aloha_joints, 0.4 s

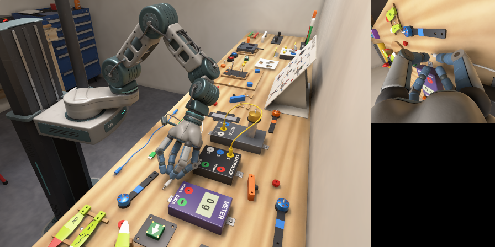R joints -29 42 35 105 51 33 -68, 500 -216 46, -22 -62 -75, 85 26 -46, 29, tips 0 -25 157, 23 0 157, 0 23 157, -23 0 157. Torso joints 577. Base. Camera 677 -719 570, -22 81 -55, 96 26 1
[-0.513, 0.725, 0.620, 1.840, 0.886, 0.568, -1.195, 0.18, 0.000, -0.025, 0.157, 0.023, 0.000, 0.157, 0.000, 0.023, 0.157, -0.023, 0.000, 0.157, 0.577, 0.000, 0.000, 0.000]

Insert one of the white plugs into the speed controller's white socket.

[-0.527, 0.791, 0.675, 1.832, 0.855, 0.519, -1.170, 0.17, 0.000, -0.022, 0.158, 0.022, 0.000, 0.158, 0.000, 0.022, 0.157, -0.022, 0.000, 0.157, 0.577, 0.000, 0.000, 0.000]
